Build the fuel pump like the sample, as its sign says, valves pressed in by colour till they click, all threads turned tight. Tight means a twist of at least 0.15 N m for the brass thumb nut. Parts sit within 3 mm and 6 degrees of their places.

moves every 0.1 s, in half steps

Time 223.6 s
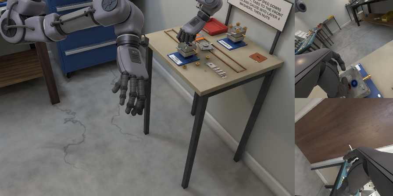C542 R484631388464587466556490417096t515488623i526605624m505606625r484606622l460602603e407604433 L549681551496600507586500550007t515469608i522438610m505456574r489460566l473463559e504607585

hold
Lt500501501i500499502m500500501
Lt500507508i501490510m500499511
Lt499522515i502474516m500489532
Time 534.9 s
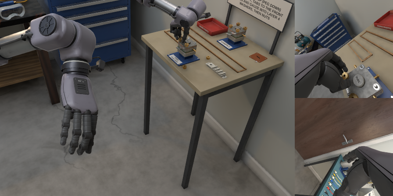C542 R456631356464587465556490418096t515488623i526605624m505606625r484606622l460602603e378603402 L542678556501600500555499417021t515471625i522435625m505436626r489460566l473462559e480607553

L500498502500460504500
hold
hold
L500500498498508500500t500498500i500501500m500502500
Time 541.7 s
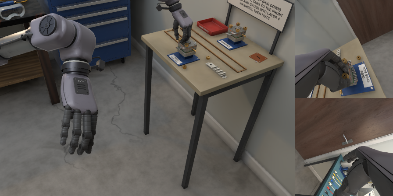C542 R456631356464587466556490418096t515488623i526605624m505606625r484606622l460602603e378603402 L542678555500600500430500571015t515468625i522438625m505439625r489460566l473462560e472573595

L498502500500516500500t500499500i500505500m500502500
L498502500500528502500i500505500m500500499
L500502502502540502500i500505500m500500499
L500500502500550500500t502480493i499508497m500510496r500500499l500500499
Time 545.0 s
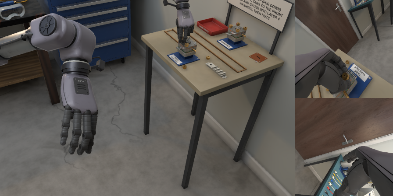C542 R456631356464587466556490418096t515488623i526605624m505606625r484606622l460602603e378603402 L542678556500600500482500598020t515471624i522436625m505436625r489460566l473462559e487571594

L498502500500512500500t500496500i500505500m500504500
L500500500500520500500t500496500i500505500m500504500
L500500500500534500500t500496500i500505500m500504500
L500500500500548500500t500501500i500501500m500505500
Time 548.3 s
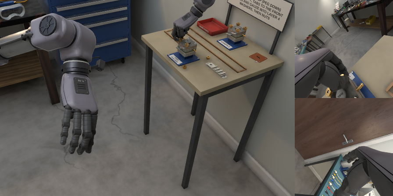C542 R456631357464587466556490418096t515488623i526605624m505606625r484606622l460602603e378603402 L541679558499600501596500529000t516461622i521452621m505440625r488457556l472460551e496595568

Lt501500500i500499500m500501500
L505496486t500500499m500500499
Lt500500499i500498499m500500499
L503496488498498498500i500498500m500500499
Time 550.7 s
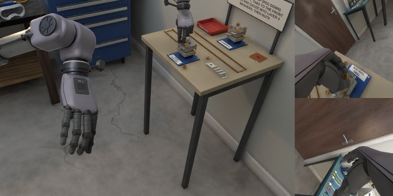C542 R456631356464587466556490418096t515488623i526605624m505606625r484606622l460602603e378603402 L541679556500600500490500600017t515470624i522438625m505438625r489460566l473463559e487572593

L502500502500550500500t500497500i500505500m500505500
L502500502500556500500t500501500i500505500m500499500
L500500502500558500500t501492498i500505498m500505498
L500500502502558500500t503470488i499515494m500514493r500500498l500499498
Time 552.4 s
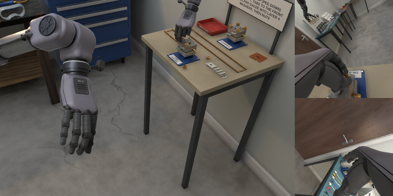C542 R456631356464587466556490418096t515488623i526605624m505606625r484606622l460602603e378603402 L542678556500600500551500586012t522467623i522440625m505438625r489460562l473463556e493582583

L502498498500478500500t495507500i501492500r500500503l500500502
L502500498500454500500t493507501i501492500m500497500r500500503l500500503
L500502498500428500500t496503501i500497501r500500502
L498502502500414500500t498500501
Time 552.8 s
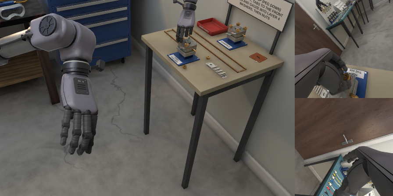C542 R456631356464587466556490418096t515488623i526605624m505606625r484606622l460602603e378603401 L542678556500600500529500596025t516473624i522432625m505434625r489460565l473463558e491577589

L498504500500416500500i500502500r500500501
L498502500500446498500
L498500500500478498500
L500500500
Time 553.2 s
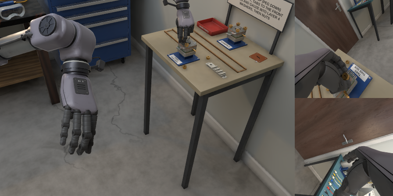C542 R456631356464587466556490418096t515488623i526605624m505606625r484606622l460602603e378603401 L542678556500600500481500598024t515473625i522434625m505434625r489460566l473463559e487570594

hold
hold
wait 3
L500498500
L500490500
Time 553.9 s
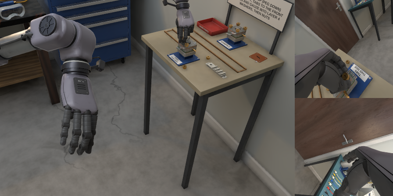C542 R456631356464587466556490418096t515488623i526605624m505606625r484606622l460602603e378603402 L542678556500600500481500598024t515473625i522434625m505434625r489460566l473463559e487570594

L502482500
L504476502500498500500
L506476500500490500500
L514478499500472500500
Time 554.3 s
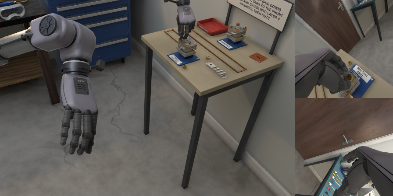C542 R456631356464587466556490418096t515488623i526605624m505606625r484606622l460602603e378603402 L543673556500600500476500597024t515473625i522434625m505434625r489460566l473463559e490564597

L522484496500454500500
L526492496500448500500
L526496496500450500500
L526500496500450500500
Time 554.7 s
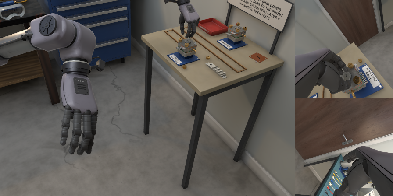C542 R456631356464587466556490418096t515488623i526605624m505606625r484606622l460602603e378603402 L548671555499600501443499582024t515473625i522434625m505434625r489460566l473463559e487562598

L528500496500448498500
L528500494500448498500
L528500496500446498500
L534502497500440498500
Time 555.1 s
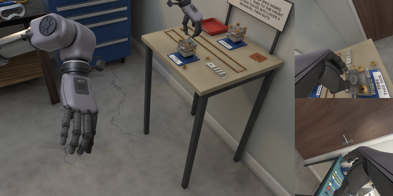C542 R456631356464587466556490418096t515488623i526605624m505606625r484606622l460602603e378603402 L554671554499600500416499554024t515473625i522434625m505434625r489460566l473463559e476572595

L538502497500432498500
L540502495502426498500
L540502495502424498500
L540502495502424498500
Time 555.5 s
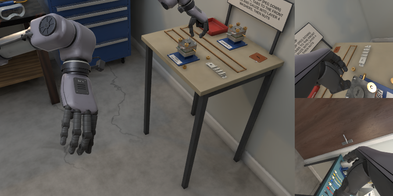C542 R456631356464587465556490418096t515488623i526605624m505606625r484606622l460602603e378603402 L562671553500600499400500505024t515473625i522434625m505434625r489460566l473463559e471585586

L540502497502424500500
L540506497502426500500
L538514497502430500500
L534530497502436500500
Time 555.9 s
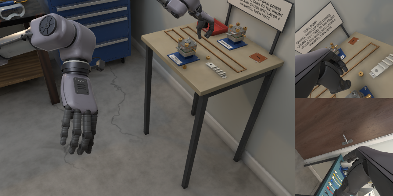C542 R456631356464587465556490418096t515488623i526605624m505606625r484606622l460602603e378603402 L570673553500600499411500455024t515473625i522434625m505434625r489460566l473463559e474598571

L530544498502442500500
L526560496502450502500
L520568494502460502500
L514560495502472500500
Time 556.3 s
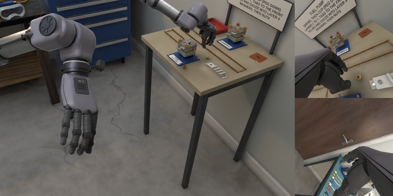C542 R456631356464587465556490418096t515488623i526605624m505606625r484606622l460602603e378604402 L575685552500600499431500428024t515473625i522434625m505434625r489460566l473463559e482607553

L506542498502484500500
L502520500
hold
L500500502500500500500
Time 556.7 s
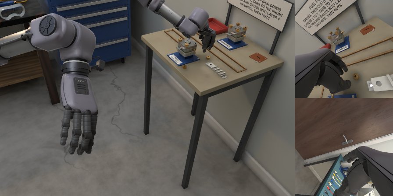C542 R456631356464587466556490418096t515488623i526605624m505606625r484606622l460602603e378603402 L576689552500600500434500425024t515473625i522434625m505434625r489460566l473463559e485608547

hold
L500502500
L506512496
L511524491
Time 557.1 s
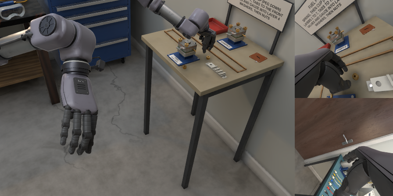C542 R456631356464587466556490418096t515488623i526605624m505606625r484606622l460602603e378603402 L577691552500600500434500425024t515473625i522434625m505434625r489460566l473463559e486608546

L519538486
L517544487
L509538489
L504524496
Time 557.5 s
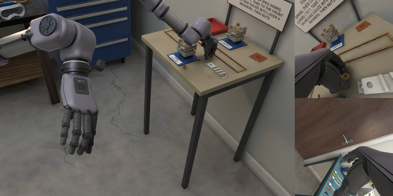C542 R456631356464587465556490418096t515488623i526605624m505606625r484606622l460602603e378603402 L580699549500600500434500425024t515473625i522434625m505434625r489460566l473463559e493609538

L500510500
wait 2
Lt500498500i500501500m500501500
Lt500495500i500504500m500505500
Lt500495500
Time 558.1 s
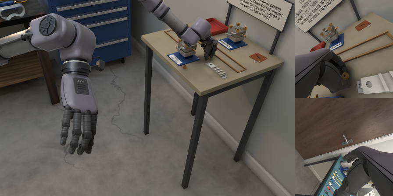C542 R456631356464587466556490418096t515488623i526605624m505606625r484606622l460602603e378603402 L580700549500600500434500425019t515470625i522436625m505437625r489460566l473463559e494609537

Lt500495500i500505500m500505500
Lt500495500i500505500m500505500
L500502500t500500499i500505500m500499500
Lt500495498i500501499m500502499
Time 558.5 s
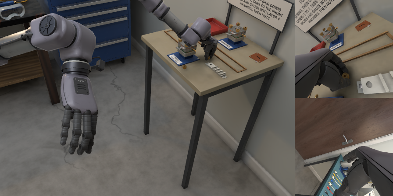C542 R456631356464587466556490418096t515488623i526605624m505606625r484606622l460602603e378603402 L580700549500600500434500425015t515469625i522440626m505439626r489460566l473463559e494609537

Lt501488496i500503498m500504497r500500498l500500498
Lt502483495i500505498m500507497r500500497
Lt502487497i500505499m500506498l500500497
Lt501489497r500500497
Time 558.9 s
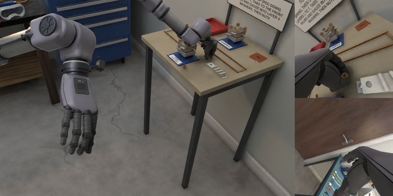C542 R456631356464587466556490418096t515488623i526605624m505606625r484606622l460602603e378603402 L580700549500600500434500425012t515466624i522439625m505439625r489460563l473462557e494609537

Lr500500497l500500498
Ll500500498
Lr500500497l500500498
hold
L500498502r500499497l500499498
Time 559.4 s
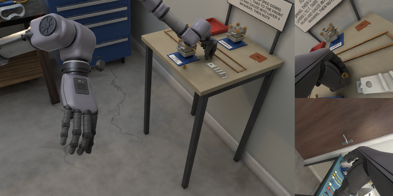C542 R456631356464587466556490418096t515488623i526605624m505606625r484606622l460602603e378603402 L580700549500600500434500425012t515466624i522440625m505439625r489460559l473462554e494609537

L500492502
L500480500
L498462498500494500500i500505498r500499499l500499498
L494442500500486500500
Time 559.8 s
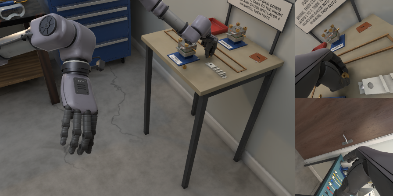C542 R456631356464587466556490418096t515488623i526605624m505606625r484606622l460602603e378603402 L579695549500600500435500424012t515466624i522439625m505439625r488459557l473461552e491609540

L486420501500474500500t501488496m500507497r500499499l500499499
L480404502500462500500t501487496i500506498r500499499l500499499
L474408502500454502500t502485495i499507498m500508496r500499499
L472422502500448502500m500509496
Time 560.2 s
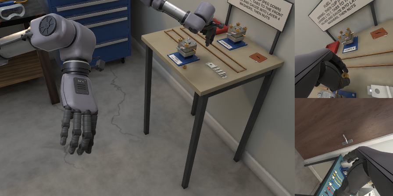C542 R456631356464587466556490418096t515488623i526605624m505606625r484606622l460602603e378603402 L575677550500600500456500410012t515466624i522440625m505439625r488457556l472460551e487608547

L470446502500440502500
L468470503500434500500
L464492501500430500500
L462506503500428502500
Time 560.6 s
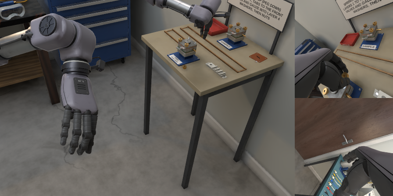C542 R456631356464587466556490418096t515488623i526605624m505606625r484606622l460602603e378603402 L569670550501600500494500400012t515466624i522440625m505439625r488457556l472460550e489608545

L464516503500430502500
L470520502500438502500
L478518502500456502500
L486510501500470502500
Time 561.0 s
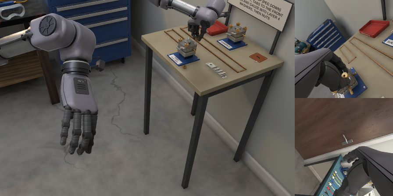C542 R456631356464587465556490418096t515488623i526605624m505606625r484606622l460602603e378603402 L562673550500600500542500409012t515466624i522440625m505439625r488457556l472460550e494607542

L492504501
hold
L500502500500500500500
hold
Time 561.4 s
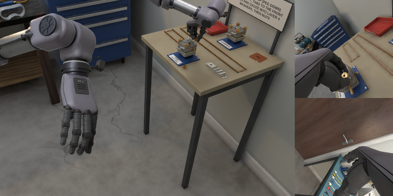C542 R456631356464587466556490418096t515488623i526605624m505606625r484606622l460602603e378603402 L561674551500600500548500412012t515466624i522440625m505439625r488457556l472460550e495607542

hold
L500502500502500500500
L502506498504500498500
L502506498
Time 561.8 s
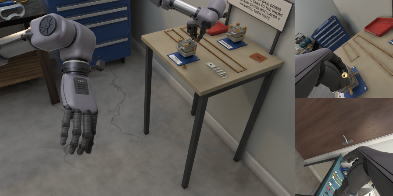C542 R456631356464587466556490418096t515488623i526605624m505606625r484606622l460602603e378603402 L561675551501600501548501412012t515466624i522440625m505439625r488457556l472460550e495607541

L502504498
L502504500
hold
L500502502
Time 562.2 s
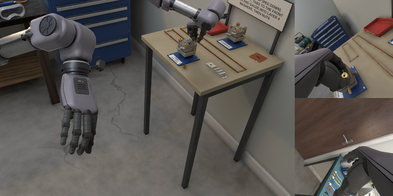C542 R456631356464587466556490418096t515488623i526605624m505606625r484606622l460602603e378603402 L561675550501600501548501412012t515466624i522440625m505439625r488457556l472460550e495607540

L498502502
hold
L498502500
L500502498
